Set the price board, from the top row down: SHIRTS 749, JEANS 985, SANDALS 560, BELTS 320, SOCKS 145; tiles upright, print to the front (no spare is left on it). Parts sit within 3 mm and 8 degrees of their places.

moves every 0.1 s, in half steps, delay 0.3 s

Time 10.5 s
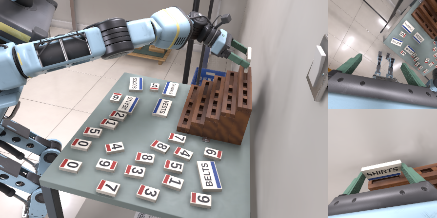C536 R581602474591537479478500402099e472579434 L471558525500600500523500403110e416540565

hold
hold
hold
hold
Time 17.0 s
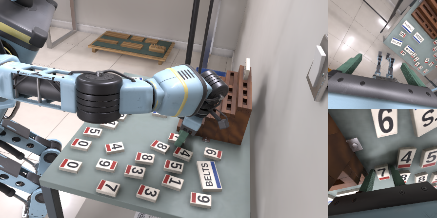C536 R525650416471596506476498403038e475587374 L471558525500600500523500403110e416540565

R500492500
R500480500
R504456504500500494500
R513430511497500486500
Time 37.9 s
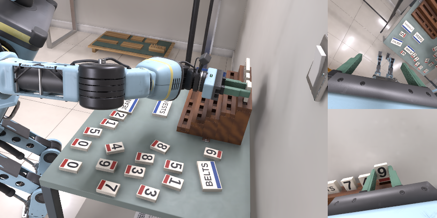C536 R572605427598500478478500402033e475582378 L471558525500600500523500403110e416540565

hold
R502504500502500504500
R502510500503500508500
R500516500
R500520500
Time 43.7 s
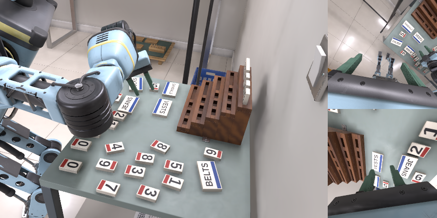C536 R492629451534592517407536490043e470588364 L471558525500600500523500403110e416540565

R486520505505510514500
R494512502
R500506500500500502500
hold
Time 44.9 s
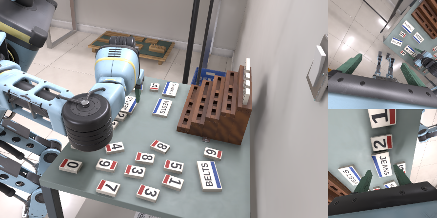C536 R480642455506597525402501518061e471597364 L471558525500600500523500403110e416540565

R500522500
R500512500
R500506500
hold
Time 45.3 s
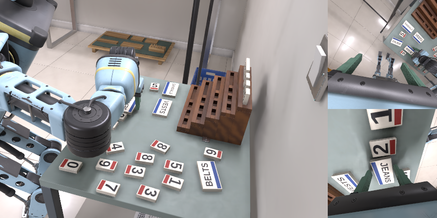C536 R480650455505597525402501517061e470602364 L471558525500600500523500403110e416540565

hold
R500502500500500500460
R500502500500500500460
R500502500500500500460
R502502500500500500490
R502496500500500500490e502488504
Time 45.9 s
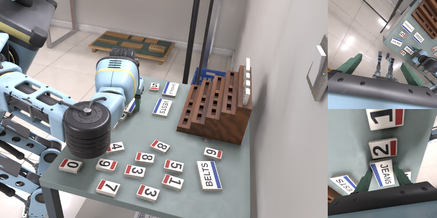C536 R480650455505597525402501517061e470602364 L471558525500600500523500403110e416540565

R502486500500500500490e502482504
R505474494500494500500e498486494
R513468483500482500500
R525474468500470500500
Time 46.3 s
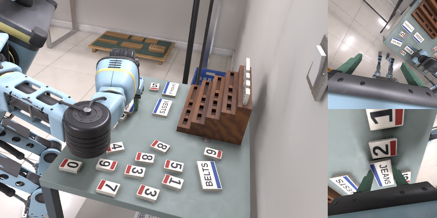C536 R480650455505597525402501517051e470600364 L471559525500600500523500403110e416540565

R540486451500460500500
R544498446500456500500
R538506453500458500500
R527510468500466500500
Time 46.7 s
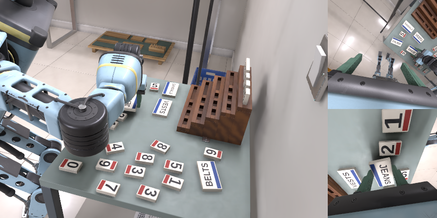C536 R485644450501597525400501500051e467599359 L471558525500600500523500403110e416540565

R515512483500478500500
R507514491500488500500
R502520496
R500520500
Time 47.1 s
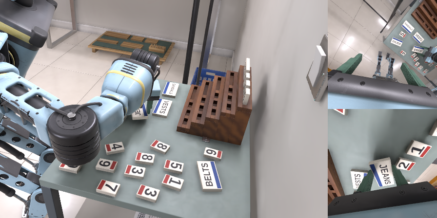C536 R491645441493597525403500474051e465600356 L471558525500600500523500403110e416540565

R500514500
R500508500
R500504500
hold
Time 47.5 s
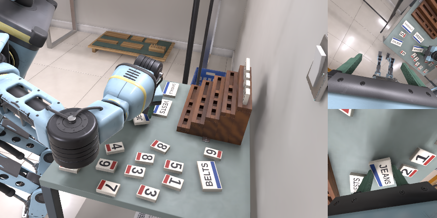C536 R492649440492597524405500469051e465602356 L471558525500600500523500403110e416540565

hold
R500500500500500500510
hold
hold
hold
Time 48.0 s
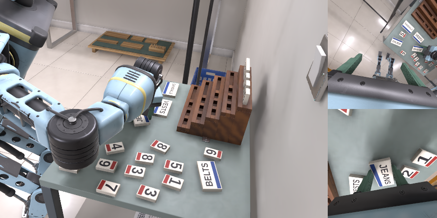C536 R492650440492597524405500469051e465602356 L471558525500600500523500403110e416540565

R500492500
R500480500
R500466502500512500500e500478496
R498456504496534498500
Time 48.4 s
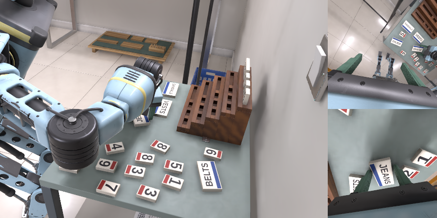C536 R492650440492597524405500469061e465602356 L471558525500600500523500403110e416540565

R498452504494558497500
R496456504496578496500
R494460504498588496500
R495462506501590494500e502470504
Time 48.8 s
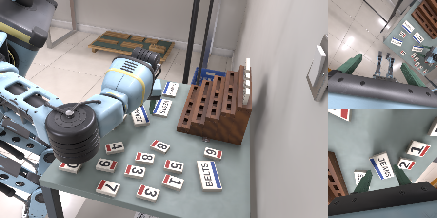C536 R492642440497597523401500487061e465598355 L471558525500600500523500403110e416540565

R495468506505590492500
R495478506509592491500
R495488506513586491500
R496496504513574491500
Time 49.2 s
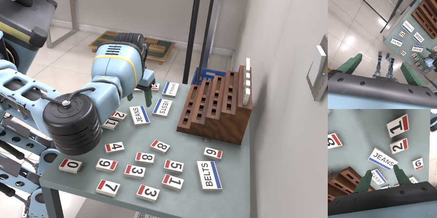C536 R491632442519597518419506558061e466591356 L471558525500600500523500403110e416540565

R498504502511556493500
R498512502508534495500
R498514500506518496500
R500510500
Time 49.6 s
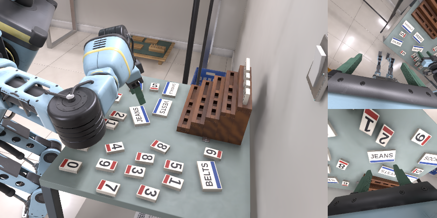C536 R490631443534593512462502593061e468591359 L471558525500600500523500403110e416540565

hold
R500502500
hold
hold
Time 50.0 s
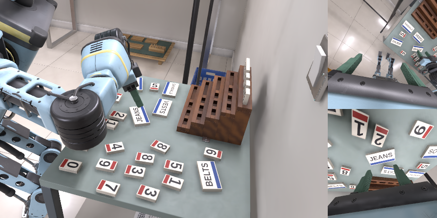C536 R490633443537592511470501595061e468592359 L471558525500600500523500403110e416540565

hold
R500504500500500500540
R502510500500500500540
R502516500500500500540
R502522500500500500534e500506500
R502528500e500508500
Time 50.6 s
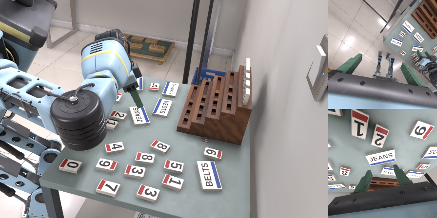C536 R490634443537592511470501595068e468592359 L471558525500600500523500403110e416540565

R502532500e498512496
R500534500
R500538500
R500540498
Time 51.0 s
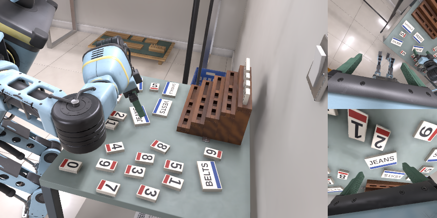C536 R491639443537592511470501595109e468594359 L471558525500600500523500403110e416540565

R500534500
R500526500
R500516500
hold
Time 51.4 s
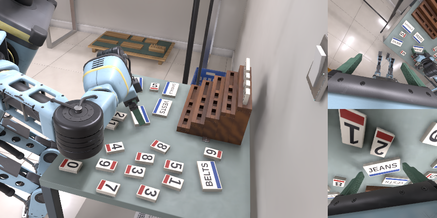C536 R491647443537592511470501595109e467598359 L471559525500600500523500403110e416539566

hold
R500504500498500500460
R500504500498500500460
R500504498498500500460
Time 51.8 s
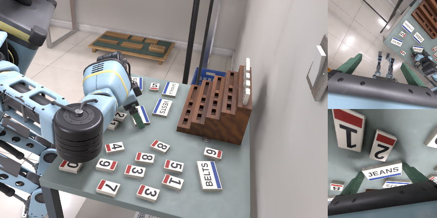C536 R491650443537592512470500595109e467600358 L471558525500600500523500403110e416539566

R500504498498500500490
R500496498498500500490
R502484500498500500490
R510464503494490497500
R523444510485474489500e511462515
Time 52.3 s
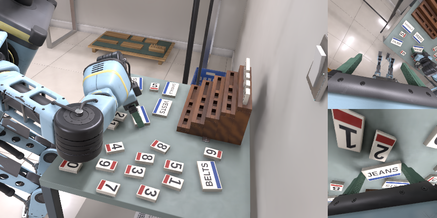C536 R491650443537592512470500595099e467600359 L471558525500600500523500403110e416539566

R542434517474456480500e516452527
R558434523462440473500e519450541
R573436530451432470500
R583436533447432470500
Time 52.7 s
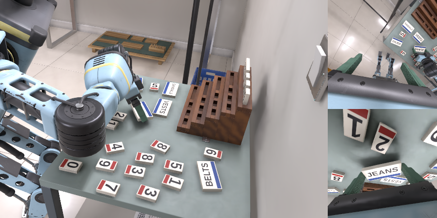C536 R494641444541591509457510590099e469593362 L471558525500600500523500403110e416539566

R587440535444434473500
R591438537444438475500
R596440540442440477500e509450561
R598444542438444479500e506448570
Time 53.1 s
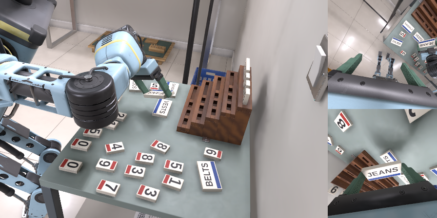C536 R508628450555584502429545555099e473585371 L471558525500600500523500403110e416539566

R598446544436448479500
R600448546432448480500
R598460546428450482500
R598468544424454484500
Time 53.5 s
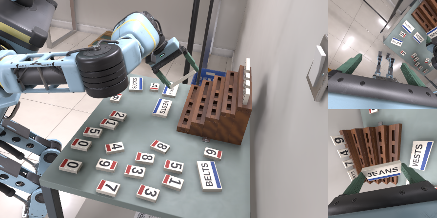C536 R532614460570571493429569485099e476572389 L471558525500600500523500403110e416540565

R592480543420456485500e496496593
R586494539417458487500e492504595
R577508532423464488500
R564524523435472491500
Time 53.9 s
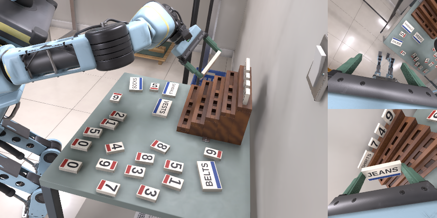C536 R551606468580558486449555434099e476570404 L471558525500600500523500403110e416540565

R549532514453482494500
R529530506476490496500
R514524501490496499500
R506516500
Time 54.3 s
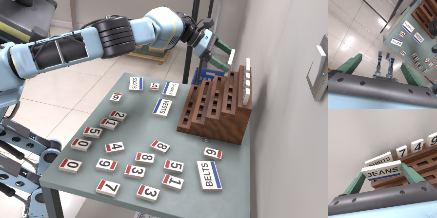C536 R569608476589540480475506403099e475576426 L471558525500600500523500403110e416540565

hold
hold
R498502498
hold
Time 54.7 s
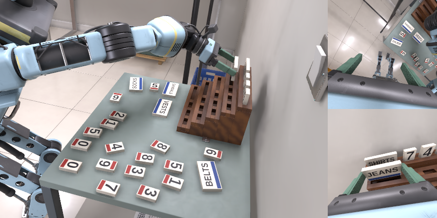C536 R572612476590538479478499402099e475579427 L471558525500600500523500403110e416540565

hold
R500504500
R498510500502500500500
R498516500
